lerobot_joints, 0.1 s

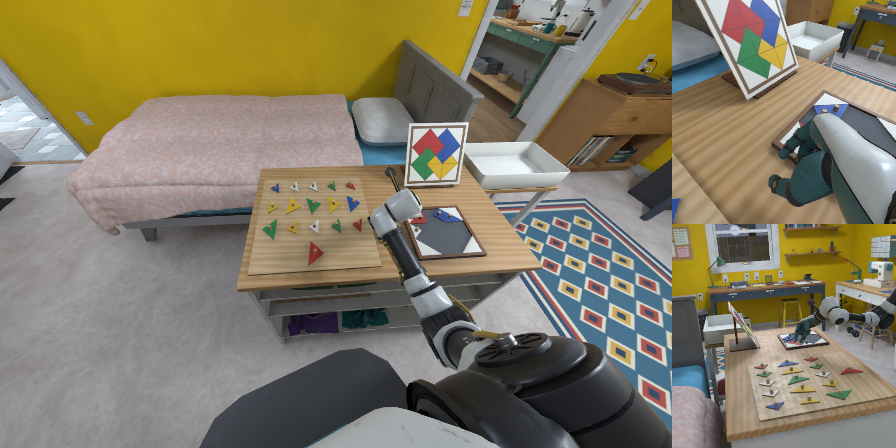R joints 16 24 95 -13 -78 99, 529 -466 70, 52 4 -85, 4 -100 -2, 12, tips 15 28 125, 16 66 126, 6 43 74, -10 41 66, -22 39 59. Torso joints 300. Base. Camera 100 -36 636, 59 -27 -76, -39 -92 2
{"j1.pos": 15.9, "j2.pos": 23.8, "j3.pos": 95.1, "j4.pos": -12.7, "j5.pos": -78.2, "j6.pos": 99.3, "grip.pos": 12, "thumb_x.pos": 14.9, "thumb_y.pos": 27.6, "thumb_z.pos": 124.5, "index_x.pos": 15.5, "index_y.pos": 65.7, "index_z.pos": 125.6, "middle_x.pos": 6.0, "middle_y.pos": 43.4, "middle_z.pos": 74.3, "ring_x.pos": -9.9, "ring_y.pos": 40.7, "ring_z.pos": 66.0, "little_x.pos": -21.7, "little_y.pos": 38.9, "little_z.pos": 59.4, "t1.pos": 299.7, "forward.pos": 0.0, "left.pos": 0.0, "turn_left.pos": 0.0}

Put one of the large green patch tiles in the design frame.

{"j1.pos": 15.7, "j2.pos": 19.3, "j3.pos": 99.2, "j4.pos": -8.0, "j5.pos": -74.3, "j6.pos": 83.3, "grip.pos": 12, "thumb_x.pos": 15.0, "thumb_y.pos": 27.5, "thumb_z.pos": 124.5, "index_x.pos": 15.4, "index_y.pos": 66.1, "index_z.pos": 125.6, "middle_x.pos": 5.9, "middle_y.pos": 43.3, "middle_z.pos": 74.3, "ring_x.pos": -9.9, "ring_y.pos": 40.7, "ring_z.pos": 65.7, "little_x.pos": -21.5, "little_y.pos": 38.9, "little_z.pos": 59.5, "t1.pos": 299.7, "forward.pos": 0.1, "left.pos": 0.0, "turn_left.pos": 0.0}
